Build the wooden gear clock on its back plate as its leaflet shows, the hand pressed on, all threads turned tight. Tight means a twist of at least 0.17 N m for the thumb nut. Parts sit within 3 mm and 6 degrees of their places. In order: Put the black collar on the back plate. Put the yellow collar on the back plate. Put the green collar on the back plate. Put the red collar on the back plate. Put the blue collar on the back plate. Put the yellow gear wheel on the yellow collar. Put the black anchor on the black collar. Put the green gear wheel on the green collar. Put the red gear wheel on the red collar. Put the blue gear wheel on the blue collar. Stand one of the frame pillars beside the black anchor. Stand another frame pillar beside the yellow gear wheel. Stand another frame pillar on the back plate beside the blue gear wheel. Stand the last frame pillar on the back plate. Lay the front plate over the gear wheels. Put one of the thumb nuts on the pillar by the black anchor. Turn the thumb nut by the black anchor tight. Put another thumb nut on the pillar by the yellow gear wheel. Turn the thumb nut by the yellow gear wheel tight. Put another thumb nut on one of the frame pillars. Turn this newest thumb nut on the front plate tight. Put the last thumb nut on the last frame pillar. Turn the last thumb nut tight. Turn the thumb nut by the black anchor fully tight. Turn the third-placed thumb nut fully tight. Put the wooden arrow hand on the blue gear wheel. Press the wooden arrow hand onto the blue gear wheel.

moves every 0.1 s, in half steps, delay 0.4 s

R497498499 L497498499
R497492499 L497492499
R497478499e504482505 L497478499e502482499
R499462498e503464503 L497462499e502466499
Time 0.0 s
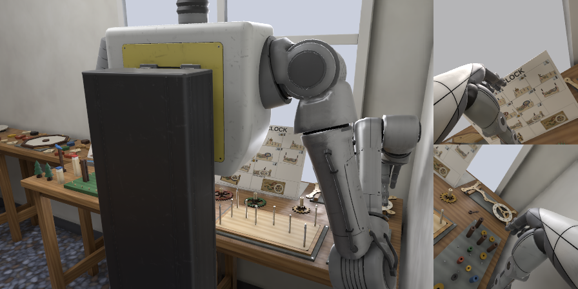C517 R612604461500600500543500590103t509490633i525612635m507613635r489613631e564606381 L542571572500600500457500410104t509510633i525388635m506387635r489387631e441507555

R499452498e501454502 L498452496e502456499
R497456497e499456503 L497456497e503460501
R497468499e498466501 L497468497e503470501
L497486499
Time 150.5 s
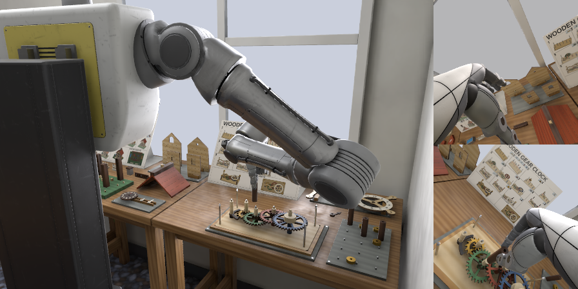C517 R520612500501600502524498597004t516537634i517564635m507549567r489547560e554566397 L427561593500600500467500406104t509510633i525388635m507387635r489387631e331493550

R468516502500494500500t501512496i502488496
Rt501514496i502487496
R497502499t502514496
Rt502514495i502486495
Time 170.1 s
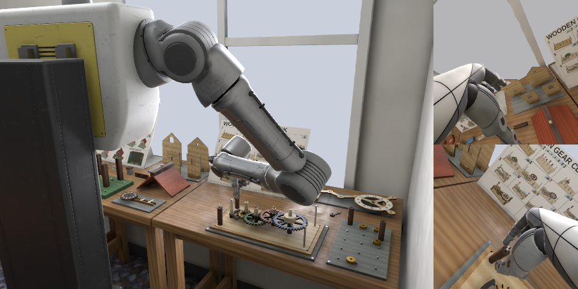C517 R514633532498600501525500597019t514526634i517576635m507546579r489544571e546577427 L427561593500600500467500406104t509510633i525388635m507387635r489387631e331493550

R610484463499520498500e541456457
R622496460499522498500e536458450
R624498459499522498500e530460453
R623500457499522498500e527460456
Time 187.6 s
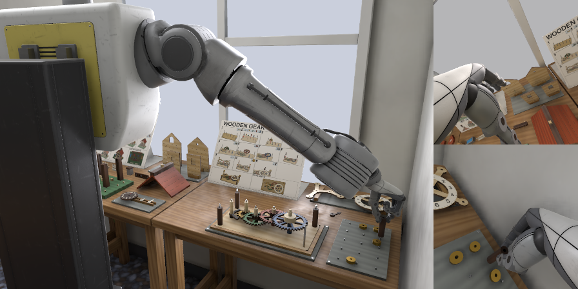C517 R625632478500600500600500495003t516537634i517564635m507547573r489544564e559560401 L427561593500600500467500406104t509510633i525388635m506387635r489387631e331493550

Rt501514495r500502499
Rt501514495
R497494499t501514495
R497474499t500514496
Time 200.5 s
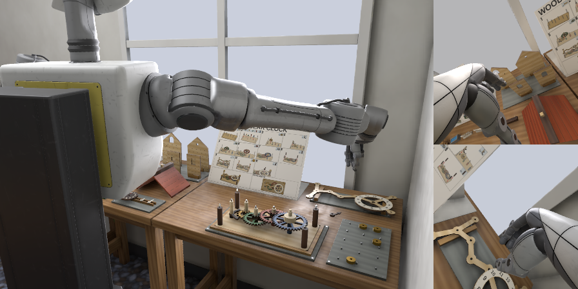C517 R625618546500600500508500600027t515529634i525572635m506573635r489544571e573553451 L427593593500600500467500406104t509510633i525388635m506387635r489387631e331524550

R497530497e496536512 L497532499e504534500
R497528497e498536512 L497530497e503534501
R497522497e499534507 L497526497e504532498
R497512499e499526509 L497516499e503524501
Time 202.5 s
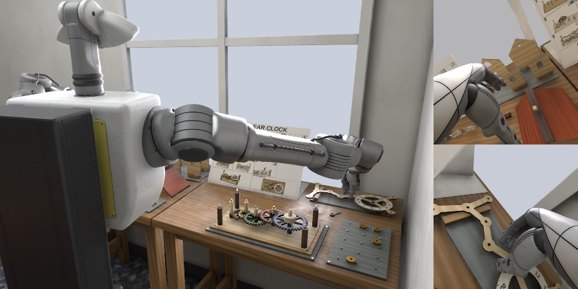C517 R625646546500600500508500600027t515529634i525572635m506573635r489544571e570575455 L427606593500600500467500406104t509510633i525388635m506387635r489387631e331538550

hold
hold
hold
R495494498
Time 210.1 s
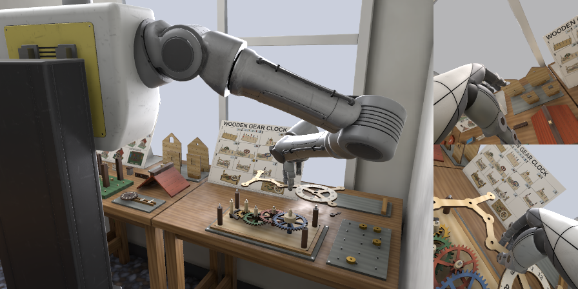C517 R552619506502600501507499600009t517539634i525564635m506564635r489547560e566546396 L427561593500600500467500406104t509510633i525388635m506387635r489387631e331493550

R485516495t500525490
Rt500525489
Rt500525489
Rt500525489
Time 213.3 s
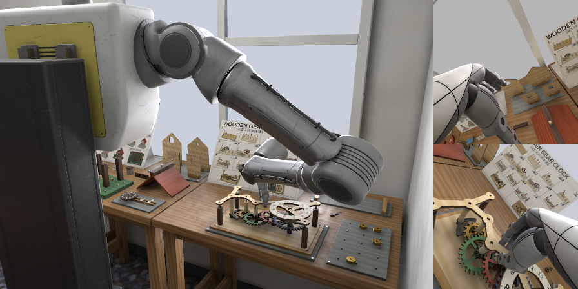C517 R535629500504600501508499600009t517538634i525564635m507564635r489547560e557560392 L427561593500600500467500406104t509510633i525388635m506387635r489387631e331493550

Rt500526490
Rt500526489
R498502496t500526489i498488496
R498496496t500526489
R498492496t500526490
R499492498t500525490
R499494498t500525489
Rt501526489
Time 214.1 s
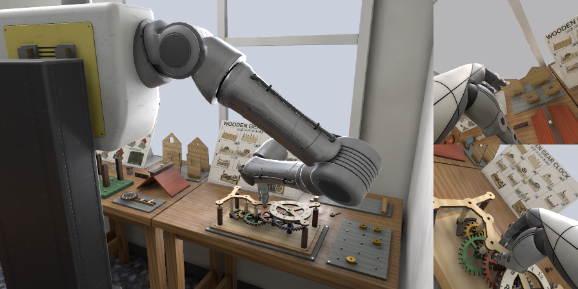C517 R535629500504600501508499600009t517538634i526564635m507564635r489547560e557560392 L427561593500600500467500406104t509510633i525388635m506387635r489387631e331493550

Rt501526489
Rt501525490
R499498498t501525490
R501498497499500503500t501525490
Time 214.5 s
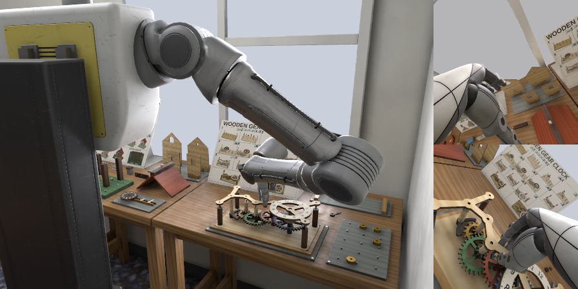C517 R535629500504600501508499600009t517538634i526564635m507564635r489547560e557559392 L427561593500600500467500406104t509510633i525388635m506387635r489387631e331493550

R501500497t501525489
R499504498t501525489
R497506499t501525489
R497504499t501525490
Rt501525490
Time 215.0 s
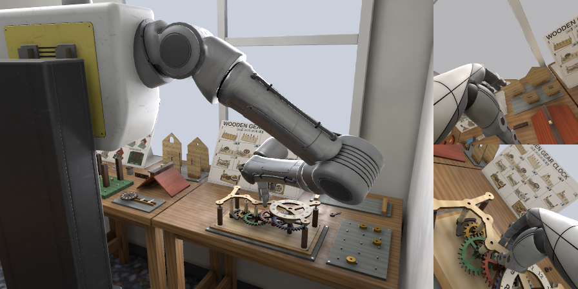C517 R536629500503600500508499600009t517538634i526564635m507564635r489547560e557559392 L427561593500600500467500406104t509510633i525388635m506387635r489387631e331493550

R499500498t501525490
Rt501525490
Rt501525490
Rt501525490
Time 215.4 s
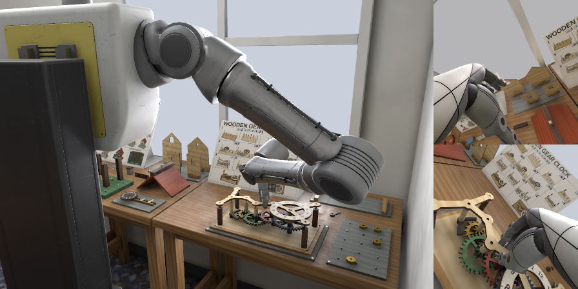C517 R535630500503600500508499600009t517538634i526564635m507564635r489547560e557560392 L427561593500600500467500406104t509510633i525388635m506387635r489387631e331493550

R499502498t501525490
R499504498502500499500t501525490
R497506499t501525490
R497506499t501525490
R498506496t501525490
R498506496t501525490
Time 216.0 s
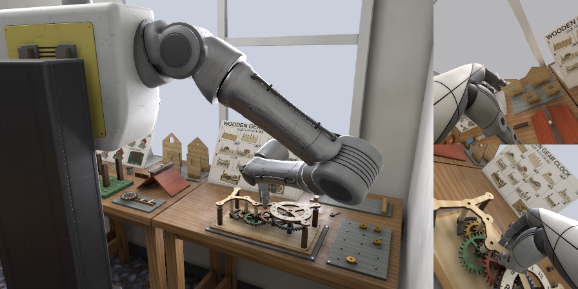C517 R536631500503600501508499600009t517538634i526564635m507564635r489547560e556560392 L427561593500600500467500406104t509510633i525388635m506387635r489387631e331493550

Rt501525490
Rt501525490
Rt501525490
Rt501525490
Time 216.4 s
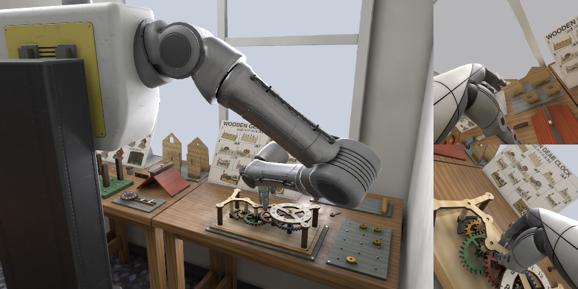C517 R536632500503600501508499600009t517538634i526564635m507564635r489547560e555561392 L427561593500600500467500406104t509510633i525388635m506387635r489387631e331493550

Rt501524491
Rt500512496i499494498m499494497
Rt500499500i499500500m500499500
Ri500501500m500501500
hold
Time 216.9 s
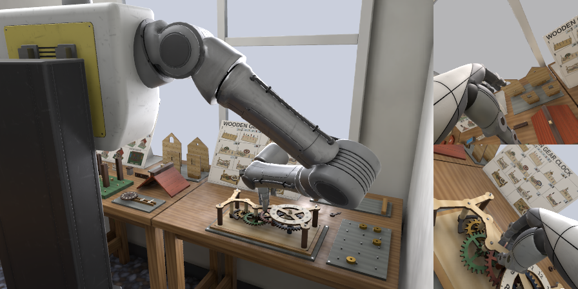C517 R535633500503600501508499600009t517538634i526564635m507564635r489547560e555561392 L427561593500600500467500406104t509510633i525388635m506387635r489387631e331493550

Rt500500499i500501500m500501500
Rt500499500i500501500
Rt499494500i500505500m500505500r500499501
Rt498491500i500509499m500509499r500498505
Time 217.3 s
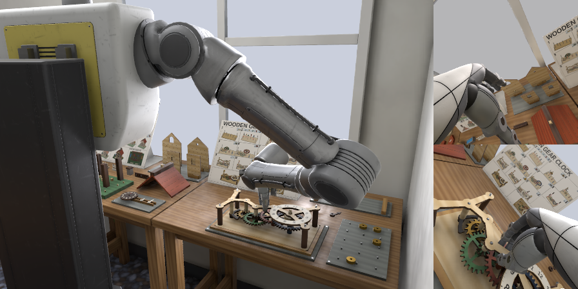C517 R535633500503600501508499600014t516536633i526567636m507567636r489547560e555561392 L427561593500600500467500406104t509510633i525388635m506387635r489387631e331493550

Rt498491500m500510499r500497507
Ri500505500m500506500r500497507
Rm499502500r500499506
Rr500500504
R499484498
R499462498m500499500e519476505
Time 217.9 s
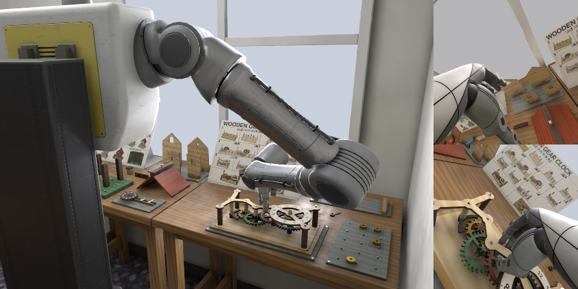C517 R535633500503600501508499600031t515528634i526575635m507576635r489544566e555561392 L427561593500600500467500406104t509510633i525388635m506387635r489387631e331493550

R509444490r500500501e528458495
R526440474501504502500e530440479
R550454449499510503500e525428457
R574476428499514503500
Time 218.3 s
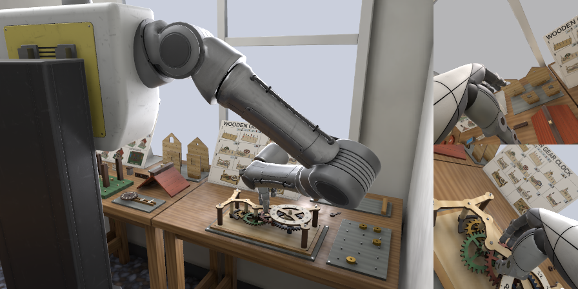C517 R536631500503600501508499600033t515526634i526575635m506576635r489544571e557559392 L427561593500600500467500406104t509510633i525388635m506387635r489387631e331493550

R586494416499516503500
R590500415499516503500
R590500415499516503500
R588500416498518501500
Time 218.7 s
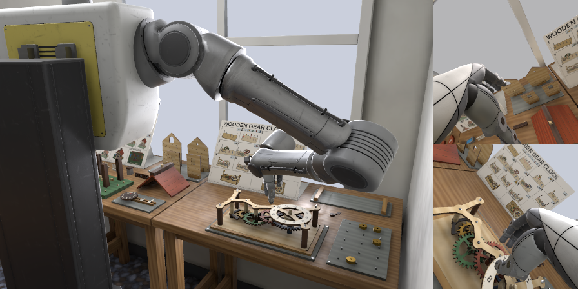C517 R545620491502600501514499599033t515526634i526575635m507576635r489544571e562545383 L427561593500600500467500406104t509510633i525388635m506387635r489387631e331493550

R588500416498518501500
R588498414500516500500
R588498414499516498500
R584500415499516498500
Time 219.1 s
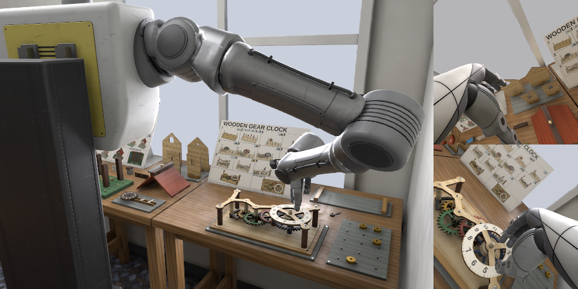C517 R561620476500600500524500597033t515526634i526575635m507576635r489544571e561531370 L427561593500600500467500406104t509510633i525388635m506387635r489387631e331493550

R572514429499518498500
R554536447499520498500
R531548470499518498500
R510550487499514498500
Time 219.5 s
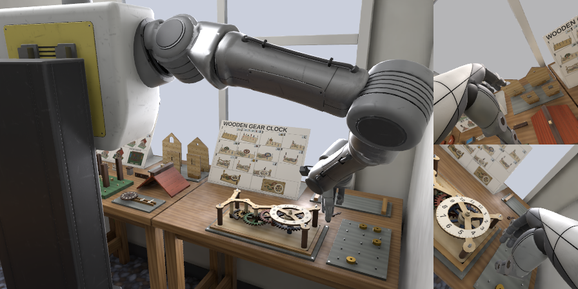C517 R580620459499600500535500594033t515526634i526575635m507575635r489544571e558521362 L427561593500600500467500406104t509510633i525388635m506387635r489387631e331493550

R497534499499508498500
R496516500
hold
hold
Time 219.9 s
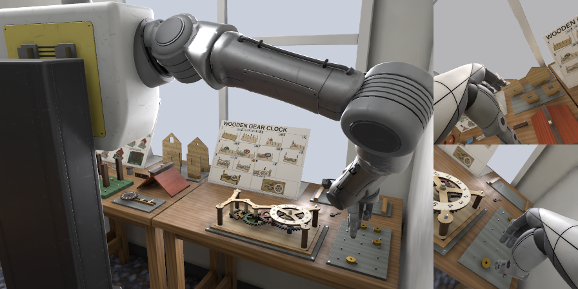C517 R590629450499600500547500588033t515526634i526575635m507575635r489544571e554529359 L427561593500600500467500406104t509510633i525388635m506387635r489387631e331493550

hold
Re497508499
Re481528491
R497496499500502500500e468544485
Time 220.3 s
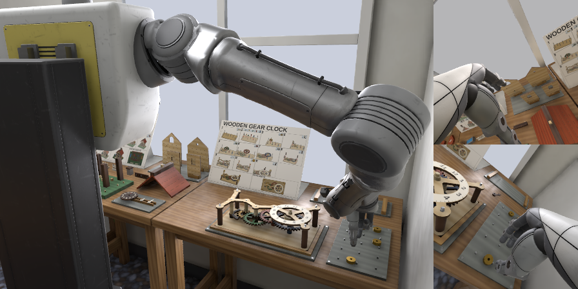C517 R590631450500600499548500588033t515526634i526575635m507575635r489544571e553532359 L427561593500600500467500406104t509510633i525388635m506387635r489387631e331493550

Re457560485
Re450570488
Re443578493
Re438584502
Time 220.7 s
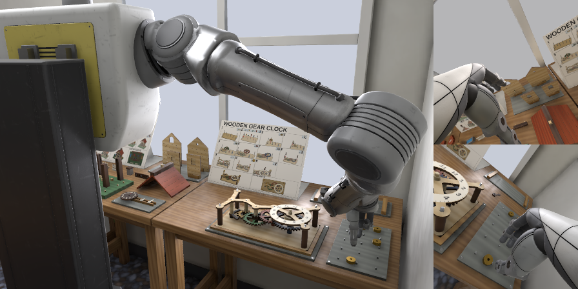C517 R590631450500600500549500587033t515526634i526575635m507575635r489544571e549537357 L427561593500600500467500406104t509510633i525388635m506387635r489387631e331493550

Re433592511
Re428598524
Re440582527
hold
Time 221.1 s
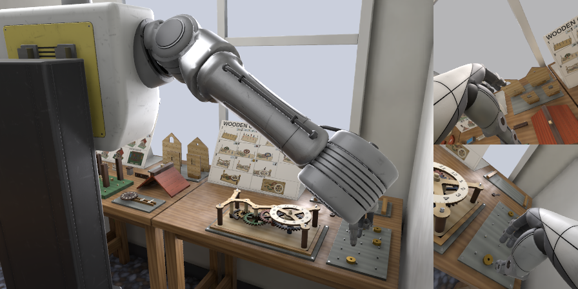C517 R590631450500600500549500587033t515526634i526575635m507575635r489544571e538551355 L427561593500600500467500406104t509510633i525388635m506387635r489387631e331493550

hold
hold
R497520499
R497542499e490522517
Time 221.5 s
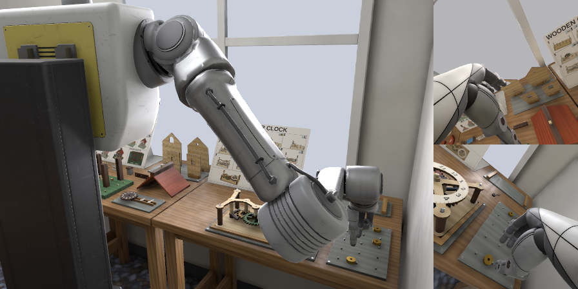C517 R590631450500600500549500587033t515526634i526575635m507575635r489544571e526566359 L427561593500600500467500406104t509510633i525388635m506387635r489387631e331493550

R499558498e488528522
R500558500e490526524
R498550501e493522520
R499536498e495516515
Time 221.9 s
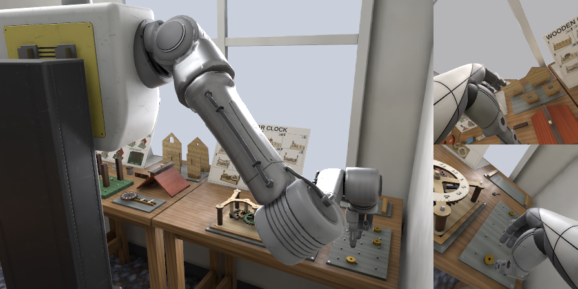C517 R590635450500600499549501587033t515526634i526575635m507575635r489544571e525568360 L427561593500600500467500406104t509510633i525388635m506387635r489387631e331493550

R499528498e496512512
R497522499e496510512
R497514499e497508508
Re500504504
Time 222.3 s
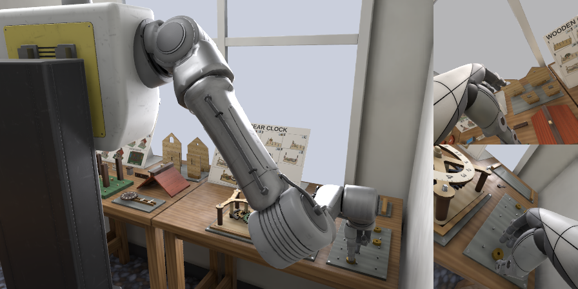C517 R590646450500600499549501587033t515526634i526575635m507575635r489544571e524572364 L427561593500600500467500406104t509510633i525388635m506387635r489387631e331493550

hold
hold
Rt500502500i500497500m500497500
Rt501504500i500495500m500496500
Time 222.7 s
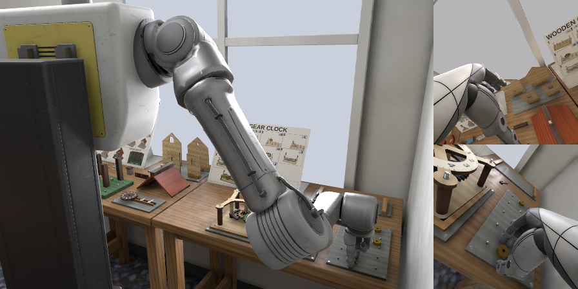C517 R590649450500600499549500587033t515526634i526575635m507575635r489544571e523574365 L427561593500600500467500406104t509510633i525388635m507387635r489387631e331493550

Rm500496500
Ri500495500m500496500
Rt500502500i500495500m500496500
Rt500502500i500495500m500496500
Rt500503501i500494500m500496501
Rt500503501i499494500m500496501
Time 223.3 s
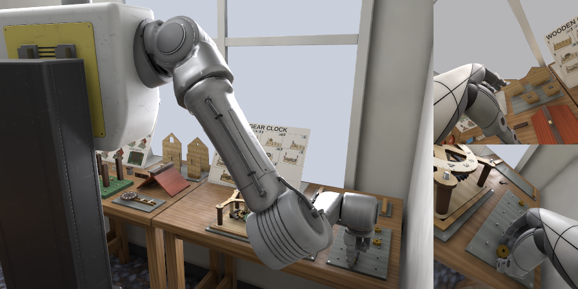C517 R590649450500600500549500587025t515530634i526571635m507572635r489544571e523574365 L427561593500600500467500406104t509510633i525388635m506387635r489387631e331493550

Rt500499500i499499500m500495500
Rt500504499i499497499m500498499
Rt501511497i499494498m500496498r500500498
Rt502519495i499491497m500495497r500500497
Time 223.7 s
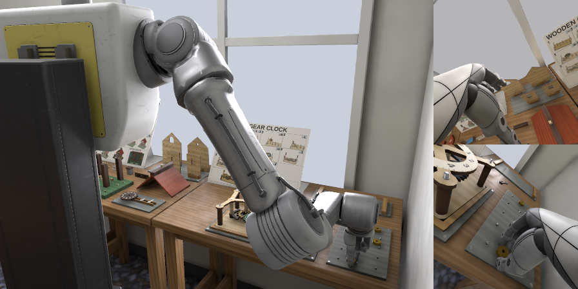C517 R590649450500600500549500587019t515531635i526566636m507567636r489544571e523574365 L427561593500600500467500406104t509510633i525388635m507387635r489387631e331493550

R499494498t502520495i499490497m500493497r500500497
R497482499t502519495m500492497r500500497
R497468499t501518495r500500497
R499454498t501517494i497489496m499492496r500500497
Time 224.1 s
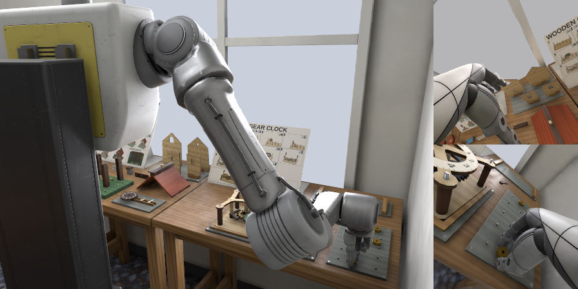C517 R590649450500600500549500587017t515532634i526565636m507565635r489544570e523574365 L427561593500600500467500406104t509510633i525388635m506387635r489387631e331493550

R499438498t501515496i498490497m499493497r500500497
R500418500t501512496i498492497m499494497r500501497
R487410505500492500500t501512496m500495498r500501497
R466412518500482500500t501514496i498491497r500501497
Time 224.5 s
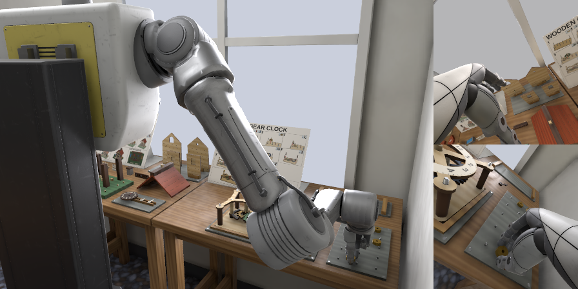C517 R590645450500600499549501587016t516533634i527565636m507565636r489544566e524572363 L427561593500600500467500406104t509510633i525388635m506387635r489387631e331493550

R438432534501468502500t501517495i498491497m500494497e527460482
R410464550501452502500t501519495i498490497m500493497r500501498
R396490558501434502500t501518495
R393500560500416500500t501518495r499502499
